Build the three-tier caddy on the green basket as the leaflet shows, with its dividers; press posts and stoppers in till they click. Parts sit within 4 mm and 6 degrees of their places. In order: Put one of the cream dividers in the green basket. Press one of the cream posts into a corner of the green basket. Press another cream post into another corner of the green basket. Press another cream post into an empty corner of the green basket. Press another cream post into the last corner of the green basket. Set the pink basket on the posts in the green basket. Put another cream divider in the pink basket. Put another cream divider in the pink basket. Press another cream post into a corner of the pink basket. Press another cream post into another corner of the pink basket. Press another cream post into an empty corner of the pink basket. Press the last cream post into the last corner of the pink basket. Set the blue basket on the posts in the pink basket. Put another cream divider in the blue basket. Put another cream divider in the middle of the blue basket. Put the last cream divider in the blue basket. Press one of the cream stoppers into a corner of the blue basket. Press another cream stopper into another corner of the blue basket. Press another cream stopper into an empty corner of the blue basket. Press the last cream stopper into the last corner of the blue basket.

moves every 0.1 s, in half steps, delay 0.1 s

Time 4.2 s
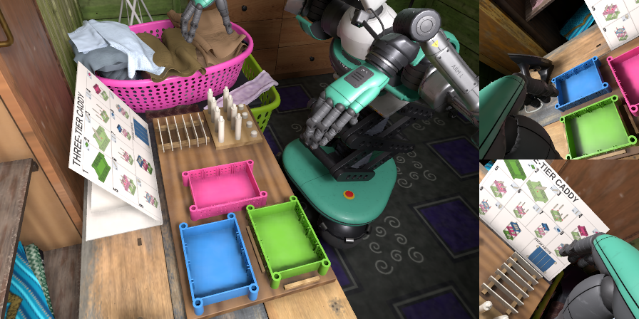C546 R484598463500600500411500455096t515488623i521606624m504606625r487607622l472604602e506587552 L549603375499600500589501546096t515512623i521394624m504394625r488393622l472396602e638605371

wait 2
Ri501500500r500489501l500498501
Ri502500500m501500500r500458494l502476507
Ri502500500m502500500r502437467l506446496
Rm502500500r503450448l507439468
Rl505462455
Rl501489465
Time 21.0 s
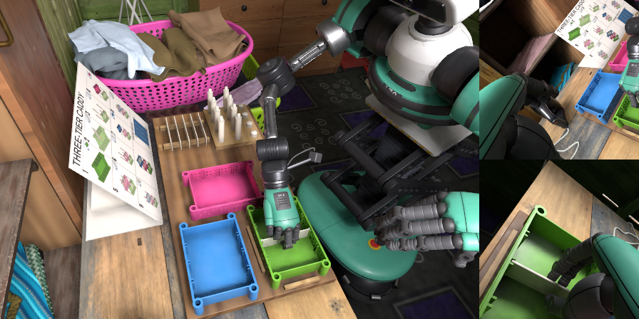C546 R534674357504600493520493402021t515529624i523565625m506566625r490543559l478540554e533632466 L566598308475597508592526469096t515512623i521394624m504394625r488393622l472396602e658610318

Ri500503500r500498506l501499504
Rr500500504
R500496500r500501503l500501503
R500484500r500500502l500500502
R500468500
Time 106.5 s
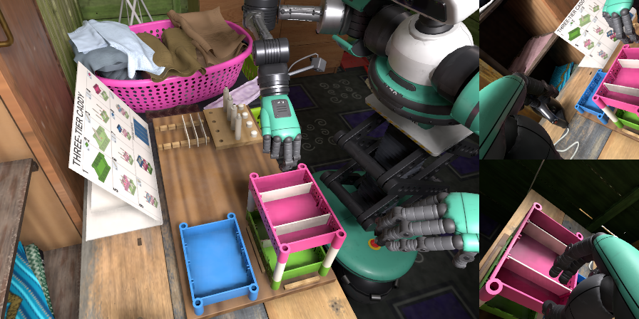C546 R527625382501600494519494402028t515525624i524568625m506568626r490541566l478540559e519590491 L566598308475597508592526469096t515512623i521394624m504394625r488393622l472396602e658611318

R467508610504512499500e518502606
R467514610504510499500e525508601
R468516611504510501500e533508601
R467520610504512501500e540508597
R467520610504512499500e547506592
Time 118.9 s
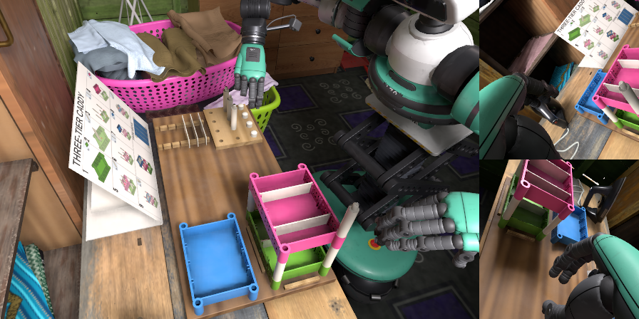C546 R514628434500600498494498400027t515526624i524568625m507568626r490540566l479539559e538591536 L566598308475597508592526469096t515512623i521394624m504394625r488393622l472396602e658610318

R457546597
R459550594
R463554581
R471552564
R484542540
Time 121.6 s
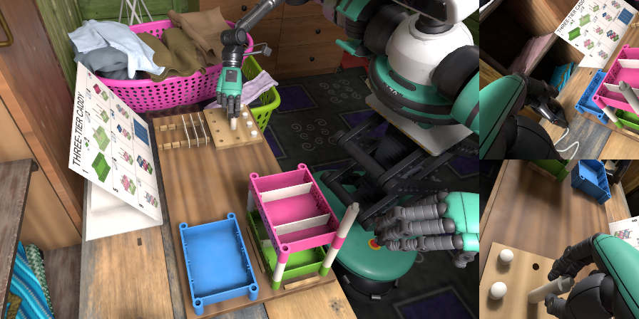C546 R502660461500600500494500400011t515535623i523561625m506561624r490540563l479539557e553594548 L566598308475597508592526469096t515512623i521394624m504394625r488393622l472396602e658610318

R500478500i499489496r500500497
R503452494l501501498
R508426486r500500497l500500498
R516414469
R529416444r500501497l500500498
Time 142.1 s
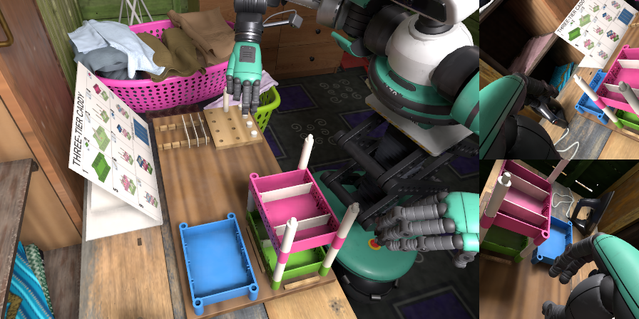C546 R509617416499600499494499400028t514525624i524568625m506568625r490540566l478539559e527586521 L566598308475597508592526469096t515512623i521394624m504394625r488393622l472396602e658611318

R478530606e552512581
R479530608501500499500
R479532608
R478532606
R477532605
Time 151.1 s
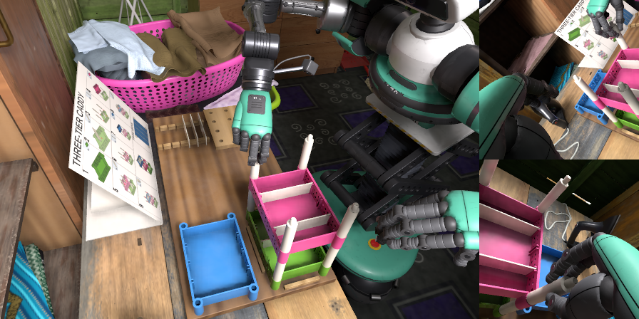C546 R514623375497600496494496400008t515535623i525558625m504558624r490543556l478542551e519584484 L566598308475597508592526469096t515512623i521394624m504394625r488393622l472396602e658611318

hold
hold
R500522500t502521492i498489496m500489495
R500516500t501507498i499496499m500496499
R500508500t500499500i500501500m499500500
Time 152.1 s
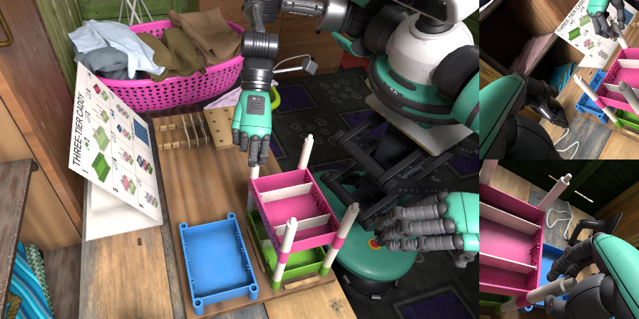C546 R514622375498600498494498400017t515531624i524563625m505563625r490543556l478542551e519583483 L566598308475597508592526469096t515512623i521394624m504394625r488393622l472396602e658610318

R500470500t500495501i499505500r500499504l501498505
R500452500r500497505l501499503
R500430500t500500501r500498506l501499506
R499420499i500499500e507466493
R490432496494496500500r500501503l500499504e504478493
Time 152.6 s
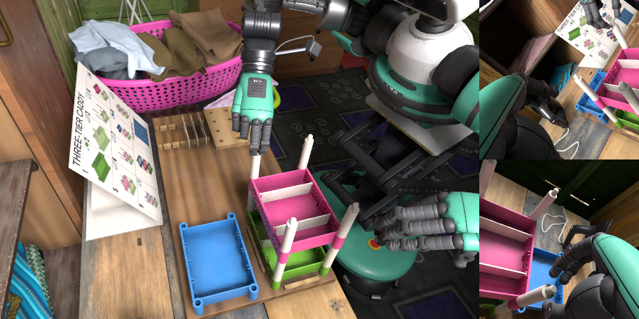C546 R513611375498600498494498400027t515526625i523568625m506567625r490540563l479540557e520580482 L566598308475597508592526469096t515512623i521394624m504394625r488393622l472396602e658610318

R477460492489492497500r500500502e500500497
R459504488482486496500e494530506
R446544481473480496500
R440574478470478496500
R440590478472478495500
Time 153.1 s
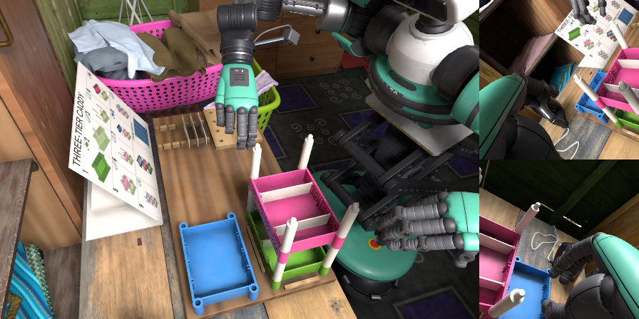C546 R503612370502598480508480402026t515526625i523567625m506567625r490540566l478539560e519587482 L566598308475597508592526469096t515512623i521394624m504394625r488393622l472396602e658611318

R445598483473480496500
R450602483474482498500
R457602487477484498500e512574473
R464606488483488497500e516566466
R472608489486490500500e519562466
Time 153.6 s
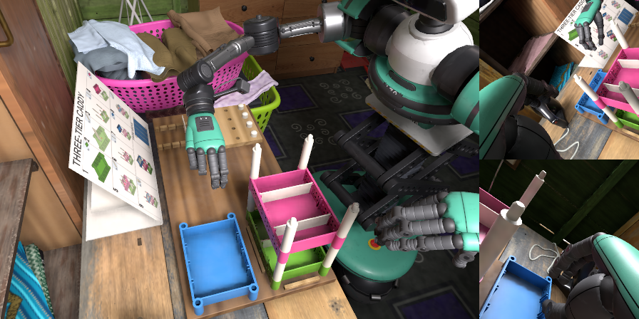C546 R491637365510592462521461411026t515526625i523567625m506567625r490540566l478539560e521608476 L566598308475597508592526469096t515512623i521394624m504394625r488393622l472396602e658610318

R480610492489492500500e522556463
R487596496
R496578499497498500500
R500556500
R500536500
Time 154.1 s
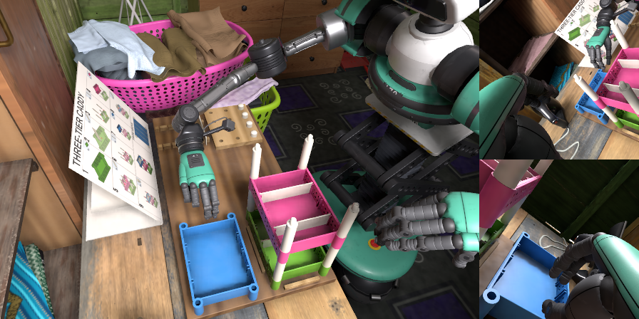C546 R488659364512590457525456414026t515526625i523567625m506567625r490540566l478539560e525617469 L566598308475597508592526469096t515512623i521394624m504394625r488393622l472396602e658610318

R500516500
hold
hold
hold
R497516497500502500500
R493532496
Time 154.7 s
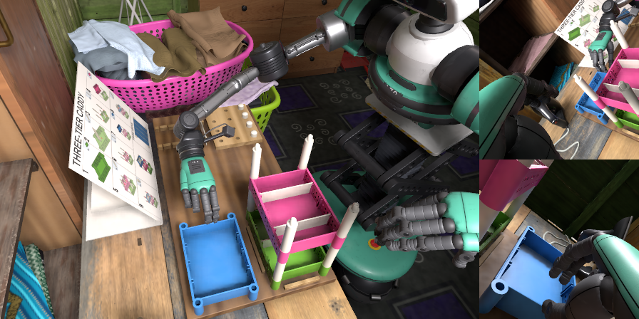C546 R488662364512590457525456414026t515526625i523567625m506567625r490540566l478539560e526619467 L566598308475597508592526469096t515512623i521394624m504394625r488393622l472396602e658610318

R496542496
R499540499
R500534500
R500524500
R501512499
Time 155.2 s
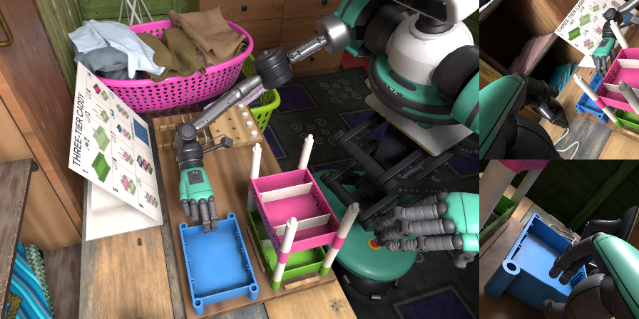C546 R487672363512590457524456414026t515526625i523567625m506567625r490540566l478539560e529622462 L566598308475597508592526469096t515512623i521394624m504394625r488393622l472396602e658610318

hold
hold
Rt500504500i500498500m500498501
Rt500506500i500495500m500496501
Rt500506500m500496500
Rt500506500i500495500m500494500
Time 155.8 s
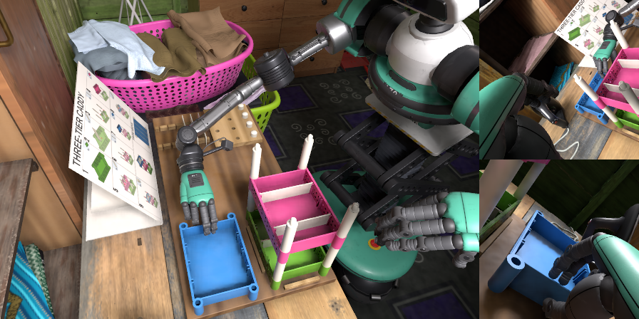C546 R487673363512590457524456414021t515530625i523565625m506566626r490540566l478539560e530622461 L566598308475597508592526469096t515512623i521394624m504394625r488393622l472396602e658610318

Rt500505500i500495500m500494500
Rt500505500i500495500m500495500
Rt500506500i500495500m500494500
Rt500500499i500495500m500494500
Ri500495500m500494500
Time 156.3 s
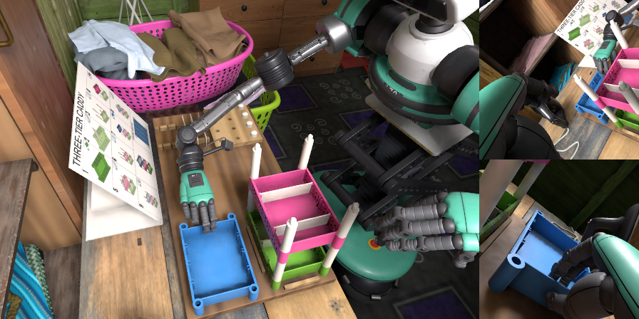C546 R487673363512590457524456413004t515538625i524557626m506556626r490540566l478539560e530622461 L566598308475597508592526469096t515512623i521394624m504394625r488393622l472396602e658610318

Ri500494499m500499499
Rt502520494i498493497m499493496r500500499l501500499
Rt504537484i497487493m499486491r500500497l501500497
R500496500t507546473i495481489m498480487
R500484500t507542474i495479488m500479486r500500497l501500497
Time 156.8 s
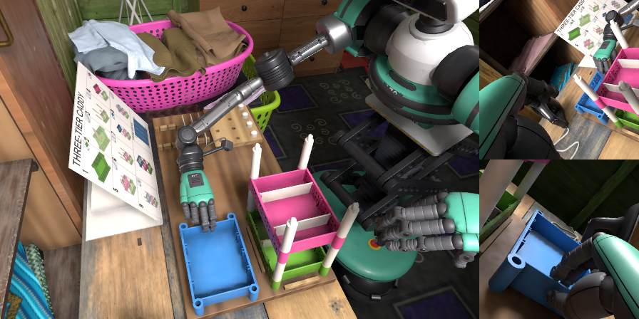C546 R487674363512590457524456413000t515540624i524554625m504554625r490540565l479539558e530622461 L566598308475597508592526469096t515512623i521394624m504394625r488393622l472396602e658610318

R500466500i494478488m501478486r500500497l501500497
R499436501t506540475
R499408501r500500497l500500498e474468536
R499390501e472456534
R500386500m498478485r500501497l500501498e475454526
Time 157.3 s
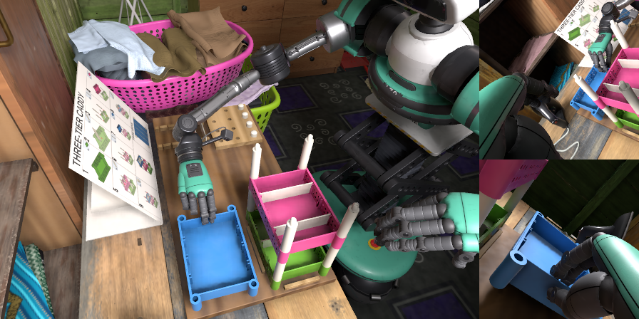C546 R487659363511590458524456413000t516542623i524554625m506554625r490540560l479539554e525616467 L566598308475597508592526469096t515512623i521394624m504394625r488393622l472396602e658610318

R500384500e481454517
R501384501e485452513
R501382501r499501499l500501499e487448507
R501384501
R506386503
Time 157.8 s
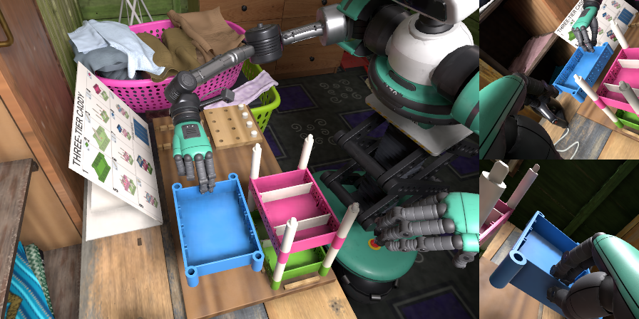C546 R487629363511590458524456413000t516542624i524554625m507554625r490541557l479541552e521603470 L566598308475597508592526469096t515512623i521394624m504394625r488393622l472396602e658610318

R513384504t505539475r500501499l500501499
R523386508
R533390512e493450519
R551404519e492456537
R571420524
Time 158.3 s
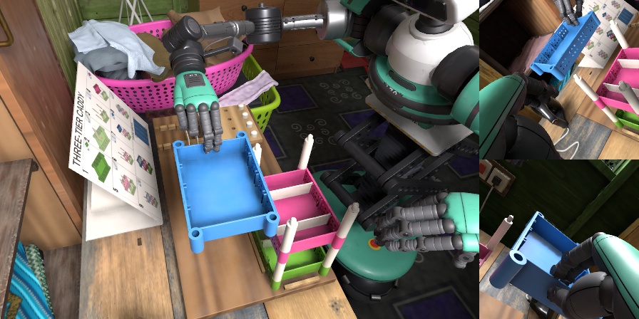C546 R492601365511590458524456413000t516542623i524554625m507554625r490542556l478542551e519591475 L566598308475597508592526469096t515512623i521394624m504394625r488393622l472396602e658610318

R590450531
R601476533499498499500
R607502536e498504565
R602518535500496497500e503504564
R587534531
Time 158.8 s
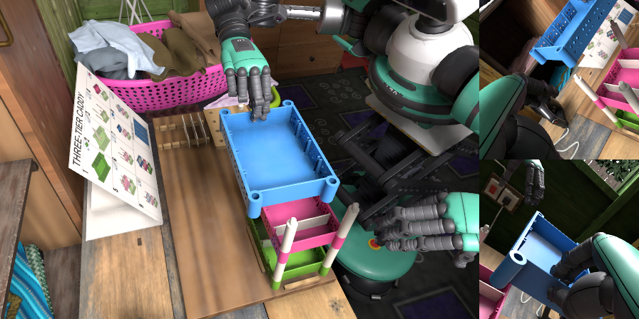C546 R514592372511590457524456414000t516542623i524554625m507554625r490542556l478542551e519590488 L566598308475597508592526469096t515512623i521394624m504394625r488393622l472396602e658611318

R565544521
R537540513
R517528505
R504516501
hold
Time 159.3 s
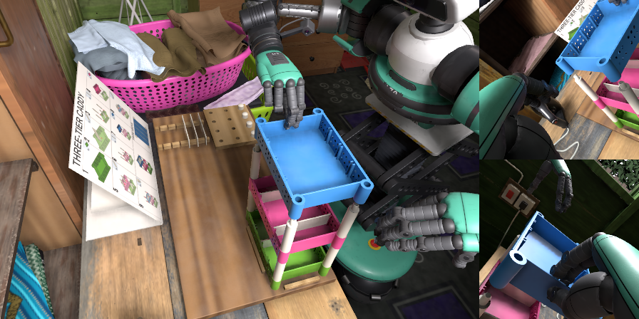C546 R528602377513590458525456414000t516542623i524554625m507554625r490542556l478542551e519593497 L566598308475597508592526469096t515512623i521394624m504394625r488393622l472396602e658610318

hold
hold
R497508503496498501500t505539476m497477484r500501499
R494518506492498503500
R497520506
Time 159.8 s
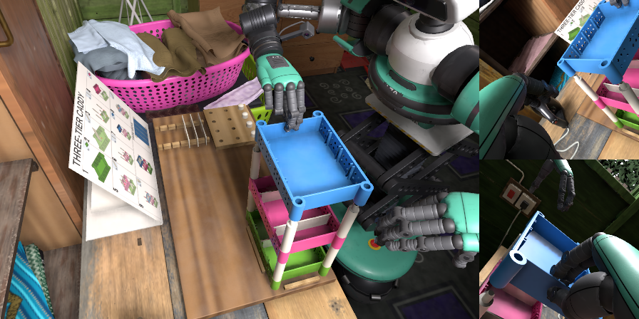C546 R528603377513590457526455414000t516542623i524554625m507554625r490542556l478542551e519594497 L566598308475597508592526469096t515512623i521394624m504394625r488393622l472396602e658610318

R499514504496500501500
R500516500
R500518500
R500512500
R500504500
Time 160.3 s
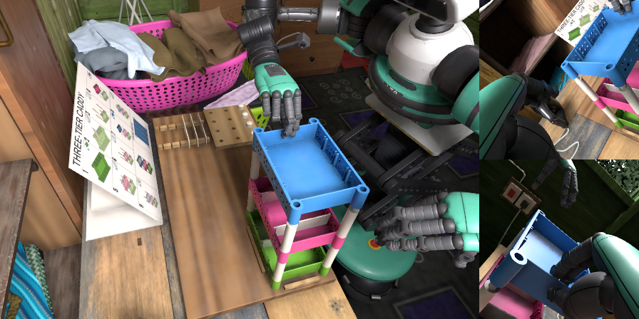C546 R528608377512588455527453416000t516542623i524554625m507554625r490543556l478542551e520598499 L566598308475597508592526469096t515512623i521394624m504394625r488393622l472396602e658610318

hold
R501498501
hold
R500502500
R500506500
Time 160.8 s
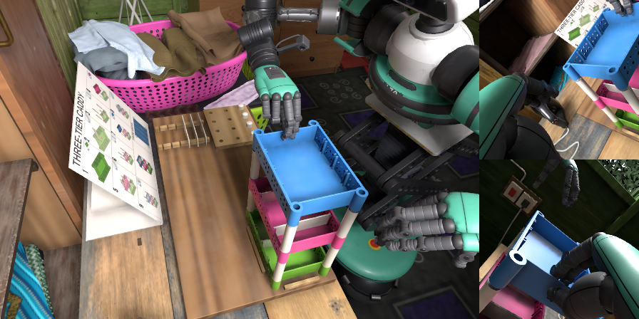C546 R528609377512588455527453416000t516542623i524554625m507554625r490543556l478542551e520598500 L566598308475597508592526469096t515512623i521394624m504394625r488393622l472396602e658610318

R501508501
R501506501
hold
hold
R501502499t502521491i497488495m498487493
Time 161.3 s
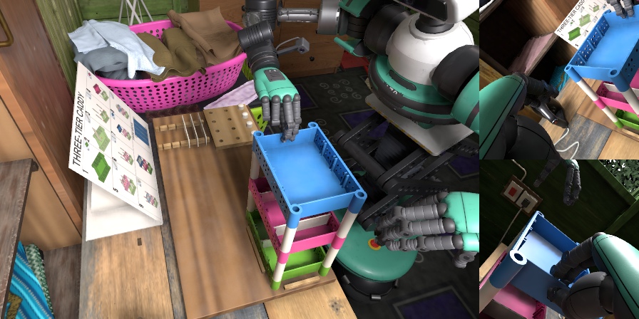C546 R528610377511588455527453416000t516542623i524554625m507554625r490543556l478542551e520599500 L566598308475597508592526469096t515512623i521394624m504394625r488393622l472396602e658610318

Rt500499500i500499500m500499500
R500502500i500501500m501501500
Rt500499500i500502500m502501500
Rt500499499i500502499m501502499
Rt500498499i500502499m500502499
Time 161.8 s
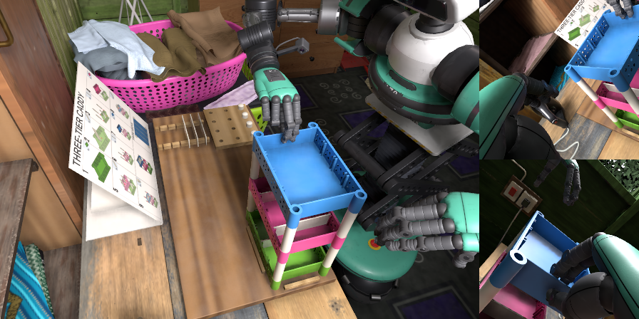C546 R528610377512588454527453416002t516540624i524557625m507557626r490543556l478542551e520599500 L566598308475597508592526469096t515512623i521394624m504394625r488393622l472396602e658610318

Rt500495500i500504500m500505499r500499504l500499503
Rt500493501m500503500
R500490500t499495501i499501500r500498507l501498506
R500476500l500499504e497482497
R501456501501500501500r500501503l500500503
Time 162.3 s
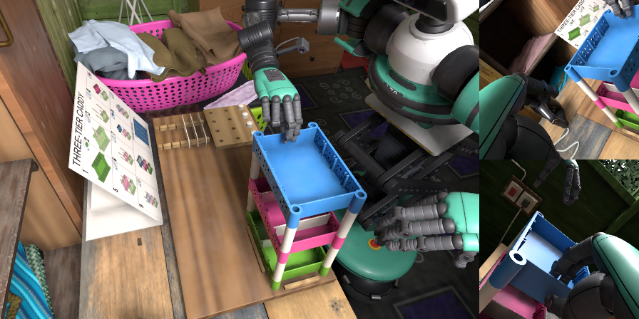C546 R528609377512588454527453416012t515533624i524560625m507560625r490541562l479540556e520598499 L566598308475597508592526469096t515512623i521394624m504394625r488393622l472396602e658610318

R499438504r500500502l500500502
R490438513501508499500r500500502
R474464533506520497500r500499503
R460492550508528494500r500499501l500500501
R452514562511534494500r500499501
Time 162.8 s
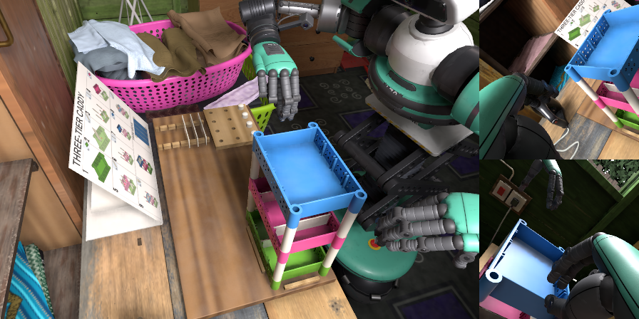C546 R523598383508590457516456412012t515533624i524560625m507560625r490541566l478540558e521591504 L566598308475597508592526469096t515512623i521394624m504394625r488393622l472396602e658611318

R446528565511538494500e523486569
R446534565511538494500e525488566
R446538565511538494500l501499501e527494559
R447542566513538493500
R447544566513538493500
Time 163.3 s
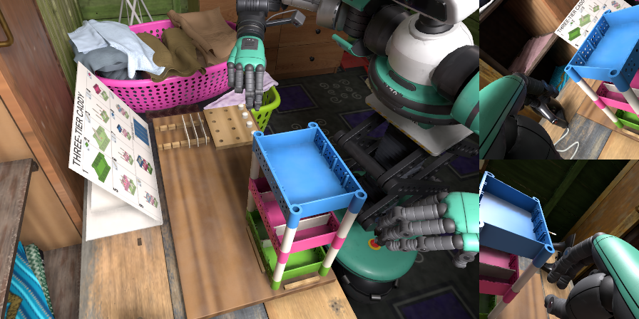C546 R509607401500593464482465408012t515533624i524560625m507560625r490540566l479539560e527590521 L566598308475597508592526469096t515512623i521394624m504394625r488393622l472396602e658610318

R446546565513538493500
R443546565511538494500
R446550565513538496500
R446550565513538496500
R446550565513538493500
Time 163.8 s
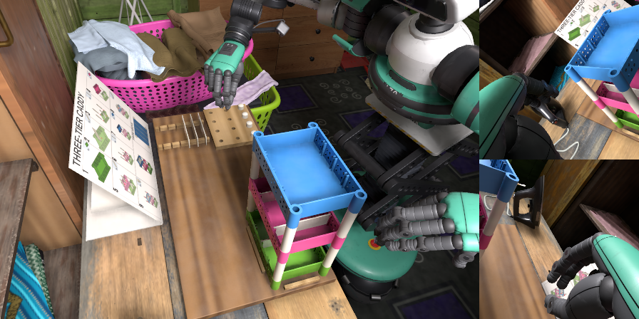C546 R494620418495597475450476417012t515533624i523560625m507560625r490540566l479539560e533591530 L566598308475597508592526469096t515512623i521394624m504394625r488393622l472396602e658610318

R445552566513538493500
R445554563511538494500
R445556563513538496500e510500513
R446558565514538494500
R445560566511538494500
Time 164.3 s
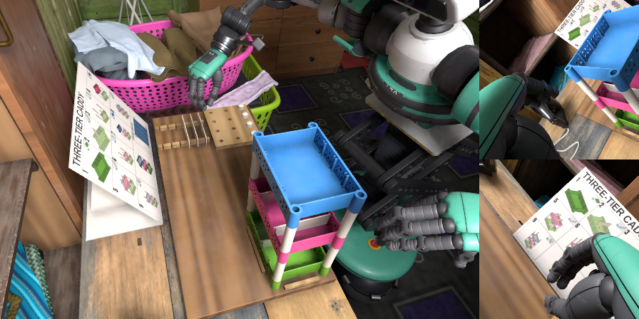C546 R480635435495599487423488437012t515533624i523560625m507560625r490540566l479539560e537593534 L566598308475597508592526469096t515512623i521394624m504394625r488393622l472396602e658610318

R443566565511540494500
R445572563511538494500
R447580560511536494500
R454582553511532494500
R464578540508524497500
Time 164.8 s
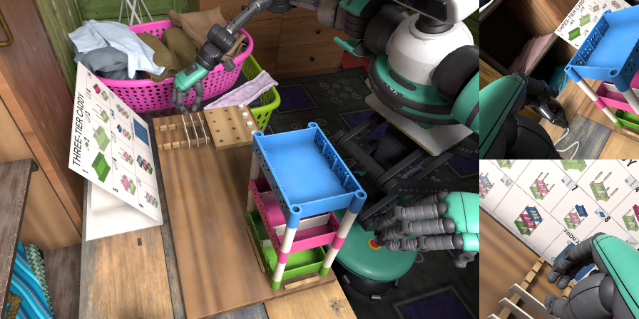C546 R467654452499600498407498464012t515533624i523560625m507560625r490540566l479539560e536596533 L566598308475597508592526469096t515512623i521394624m504394625r488393622l472396602e658610318

R478564526506516500500
R490546513503508500500
R497526506
R500510500
hold
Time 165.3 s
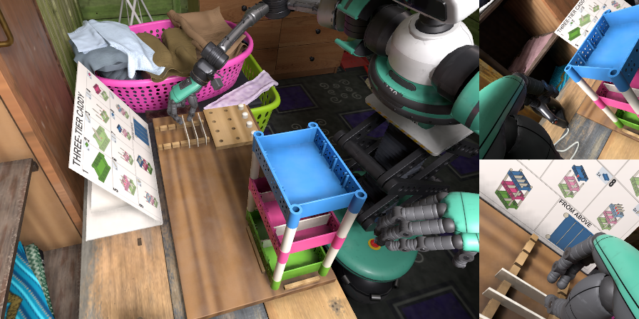C546 R463665456500600501404500471012t515533624i523560625m507560625r490540566l479539560e535599531 L566598308475597508592526469096t515512623i521394624m504394625r488393622l472396602e658610318

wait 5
R501498499
hold
R500498500
hold
R500502500
R500512500e497496497
R500526500499500499500
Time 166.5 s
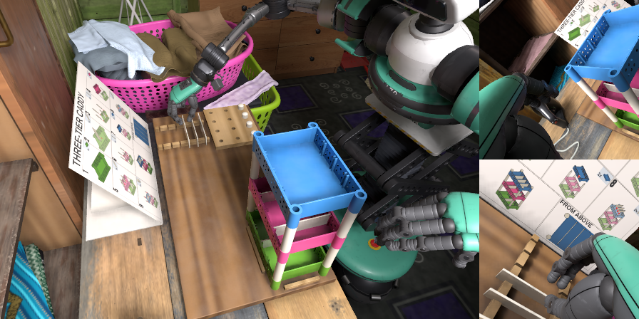C546 R464666455500600500404500471012t515533624i523560625m507560625r490540566l479539560e534599531 L566598308475597508592526469096t515512623i521394624m504394625r488393622l472396602e658610318

R499534501
R500538500
R500530500
R500520500
R500510500
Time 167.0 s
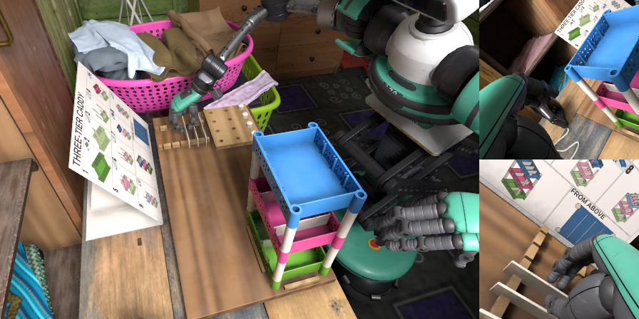C546 R463673455500600500404500471012t515533624i523560625m507560625r490540566l479539560e534601530 L566598308475597508592526469096t515512623i521394624m504394625r488393622l472396602e658610318

R501504501
hold
hold
Rt500502500i500499500m499497500
Rt500504500i500496500m499495500
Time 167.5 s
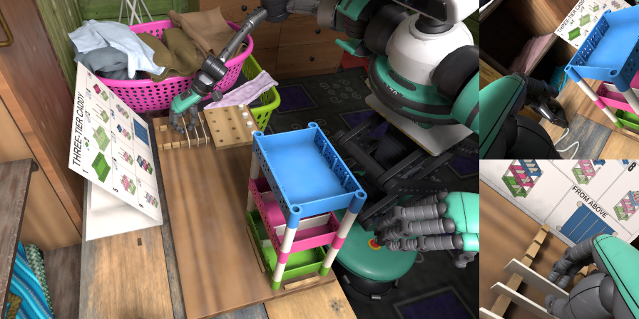C546 R463674455500600500404500471012t515533624i523560625m507560625r490540566l479539560e534601530 L566598308475597508592526469096t515512623i521394624m504394625r488393622l472396602e658610318

Rm500495500
Rt500504500i500496500m500495500
Rt500504500i500496500m500495500
Rt500504500i500496500m500496500
Rt500499500i500496500m500500499
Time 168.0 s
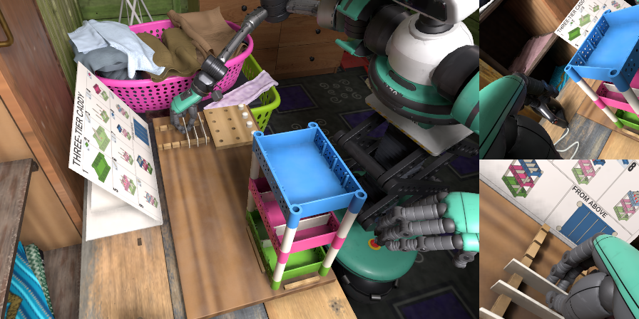C546 R463674455500600500404500471001t515538625i524554625m506553626r490540566l479539560e534601530 L566598308475597508592526469096t515512623i521394624m504394625r488393622l472396602e658610318

Rt500503499i500500499m500498499
Rt501509497i499498499m500495498r500501498l500501498
Rt502514495i499497498m499493497r500500497l501500497
R500496500i499495498l501500497
R500484500t501512496m499493496r500500497l501500497
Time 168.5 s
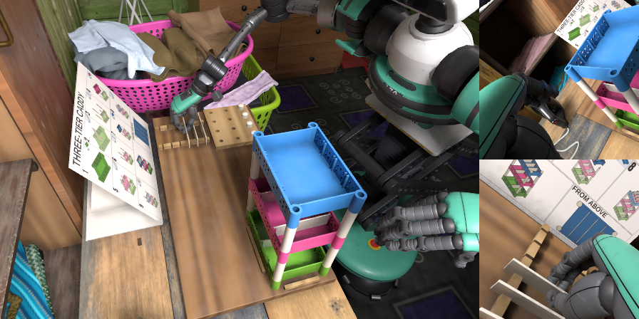C546 R463674455500600500404500471000t515540624i524553625m506553626r490540564l479539557e534601530 L566598308475597508592526469096t515512623i521394624m504394625r488393622l472396602e658610318

R500466500r500500497
R500436500r500500497l500500498
R501408499r500500497l500500498
R506392494500498500500
R508386489500496500500r500501497l500501498e501470504
